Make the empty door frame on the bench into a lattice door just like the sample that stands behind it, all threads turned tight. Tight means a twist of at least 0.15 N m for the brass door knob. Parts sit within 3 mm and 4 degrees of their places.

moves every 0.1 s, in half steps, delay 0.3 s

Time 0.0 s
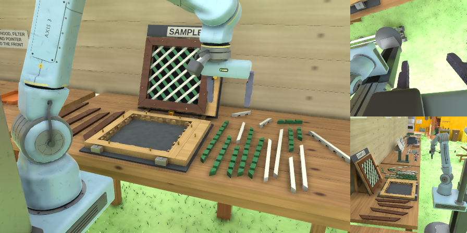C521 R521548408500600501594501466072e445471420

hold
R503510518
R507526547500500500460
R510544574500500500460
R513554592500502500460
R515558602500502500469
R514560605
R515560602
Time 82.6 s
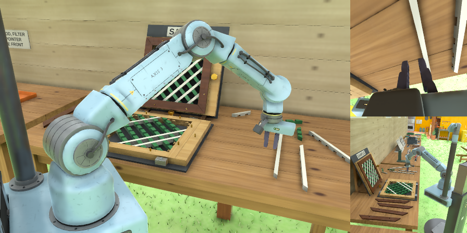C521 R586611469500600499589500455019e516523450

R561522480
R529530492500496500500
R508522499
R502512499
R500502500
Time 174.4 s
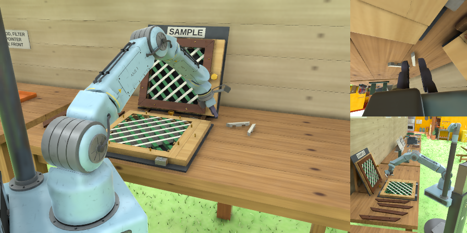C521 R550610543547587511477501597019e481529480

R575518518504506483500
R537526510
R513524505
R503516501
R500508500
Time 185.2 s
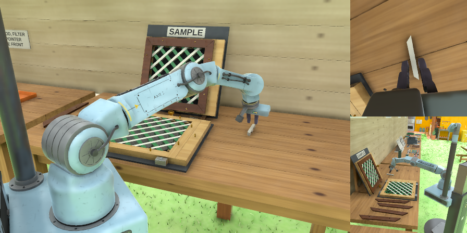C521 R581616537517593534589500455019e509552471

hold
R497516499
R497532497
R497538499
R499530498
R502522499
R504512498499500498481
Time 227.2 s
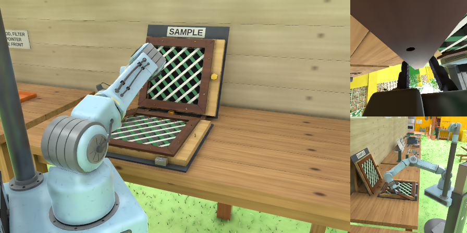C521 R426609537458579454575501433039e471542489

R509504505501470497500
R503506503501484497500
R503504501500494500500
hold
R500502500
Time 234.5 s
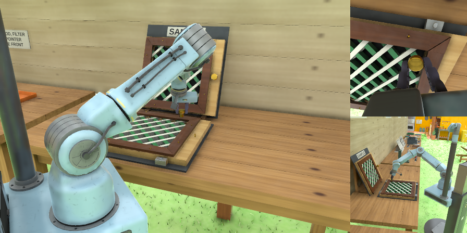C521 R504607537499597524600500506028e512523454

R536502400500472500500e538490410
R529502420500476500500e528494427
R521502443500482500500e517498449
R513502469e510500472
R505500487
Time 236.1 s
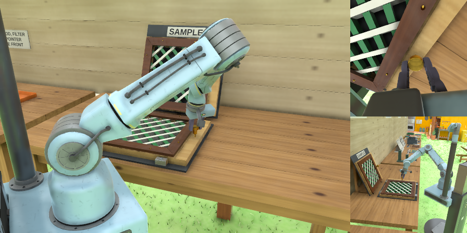C521 R515610502490597521592501539028e528518422

R500510500
R499508498
hold
hold
R497506499500500500510
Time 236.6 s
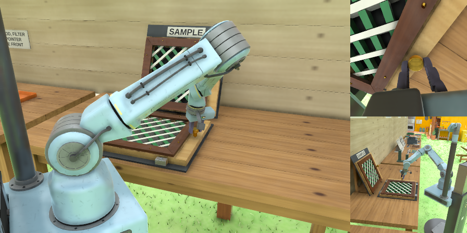C521 R515613502490597521592501539029e528519423

hold
R500504500
hold
R499500498
R495500498
R495500498495500498500
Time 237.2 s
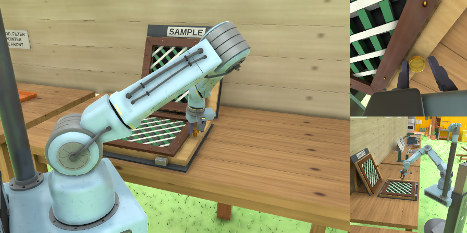C521 R515613502490597521592501539039e528520423

R497498499483498492500
R499498498475498487500
R499500498470500487500
R500500500476500490500
R501498502489500494500
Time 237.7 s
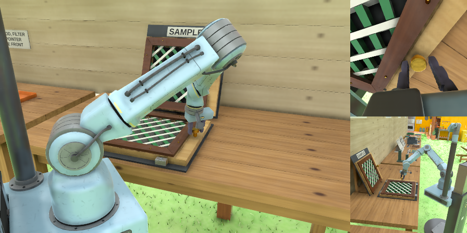C521 R514613501495599511592500540039e525517429

hold
hold
hold
hold
R503500503
R508500503500500500461
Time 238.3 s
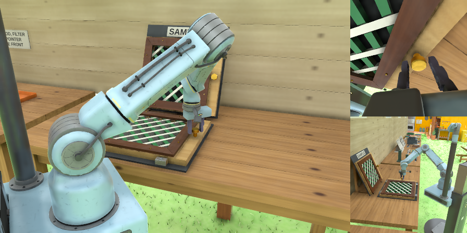C521 R515613501500600500592500540039e521515435

hold
R503500501
hold
hold
hold
hold
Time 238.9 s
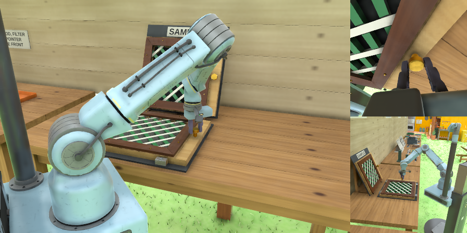C521 R516613502500600500592500540029e521516435

R500504500
R499506503500508500500e504508500
R498508505500542500500e499506507
R498508510501580502500e491498515
R499508513501602502500e486496519
R502508514501606502500e486496519
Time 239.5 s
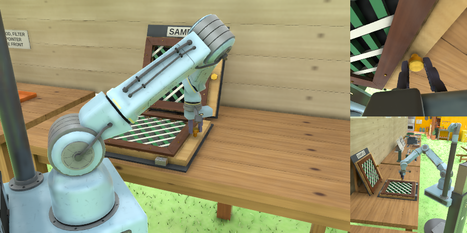C521 R515613502500600500596500528028e521516435

R504508514499608503500e486498519
R507508512499608503500e486498519
R511508511501608502500e487496516
R513508510502608504500e488496514
R514508507502610504500e488496514
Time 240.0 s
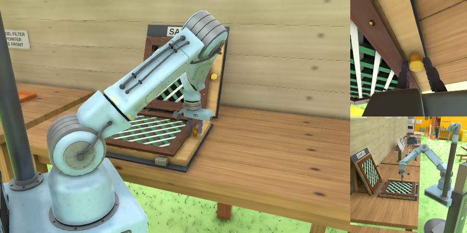C521 R516613505501600500583499445028e517514439

R517508504503610501500e488494512
R517508499503608501500e487492510
R516508497503608501500e484490509
R515508494503608501500e484490509
R516508491500608500500e482488510
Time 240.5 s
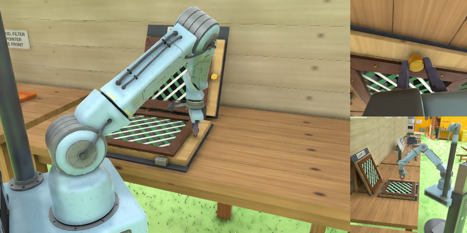C521 R519613507500600499498499400028e513512443

R512508488500610500500e481488510
R512508486500610500500
R508508483500610500500
R506508482500608500500
R501508482498606501500e455482528
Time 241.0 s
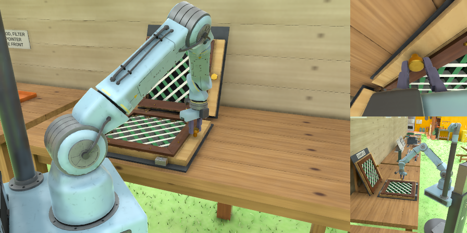C521 R522613506500600500415500447028e508509446

R498508481498608501500e434480543
R497508484498594501500e431486547
R496508486498578501500e436494543
R495508487498570501500e434500545
R496508491498548501500e450504536
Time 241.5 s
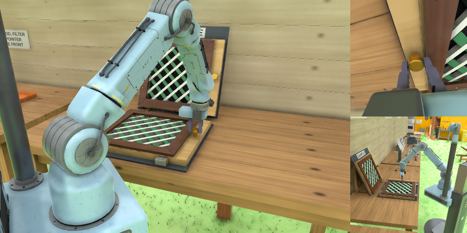C521 R522613502500600501409500542028e496503452

hold
hold
R499508494498500501510
hold
hold
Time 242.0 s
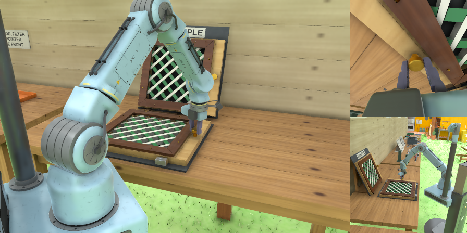C521 R521613501500600501434500575029e483502461

hold
hold
R503498501
R504496500500498500500e493500505
R508496503500472500500e497502503
R507498510500438500500
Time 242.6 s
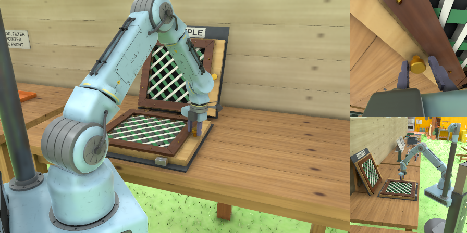C521 R521614501500600500434500575039e483502461

R507500512500418500500
R505500513499404498500
R503500516499392498500
R500500520500386500500
R494500518500386500500e539508479
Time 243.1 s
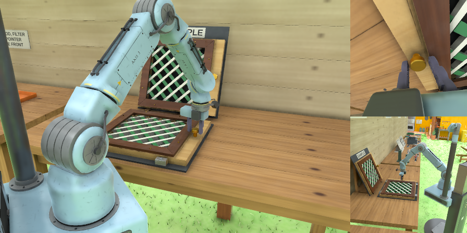C521 R523613502500600500411500545039e485503460

R492500517500386500500
R488500514500386500500
R485500511500386500500
R483500507499386498500
R483500505499388498500
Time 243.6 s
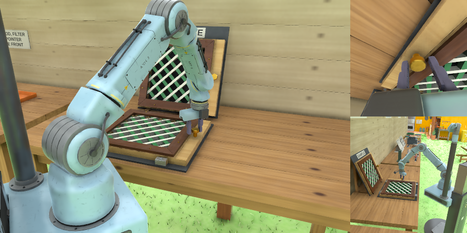C521 R522613507500600500423500436039e496505455

R481500502500386500500e529506481
R482500494500386500500e531506476
R485500491499386498500e527506477
R485500491499388498500
R488500488500388500500
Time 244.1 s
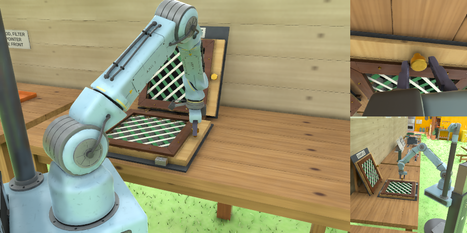C521 R517613508500600500520500402039e503507450

R490500482500386500500
R495500483500386500500
R499500483499390498500
R504500483499392498500e529510472
R505500485500392500500
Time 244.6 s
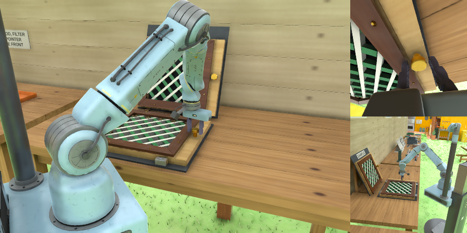C521 R514613505500600500596500471039e509508443

R509502485500394500500
R511500489502400499500
R513500490500400500500
R514500492499402498500
R516500496499404498500e523518482
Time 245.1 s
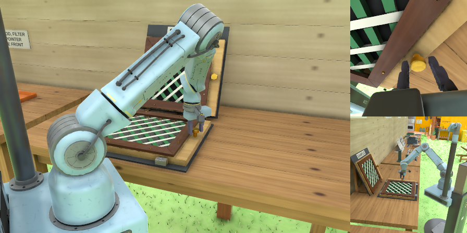C521 R515613501500600500576500565039e516511437

R513500499500414500500
R509502501500450500500
R503500501500484500500
hold
hold
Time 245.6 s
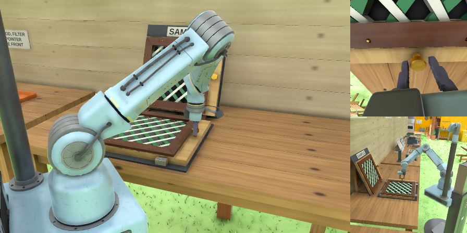C521 R519613499500600500506500600039e521515433

R499500503
R499500507500500500461
hold
hold
hold
